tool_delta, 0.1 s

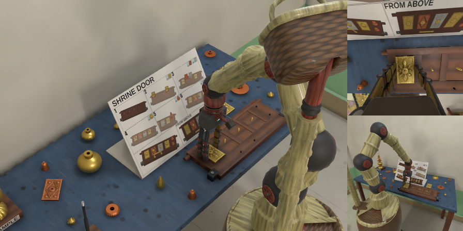R 134 1377 1290, -2 100 -5, 69 5 72, 55. Base. Camera 1422, 0 69 73, 100 -1 0

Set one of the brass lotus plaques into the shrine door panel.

R499501503497501500490 B500500500
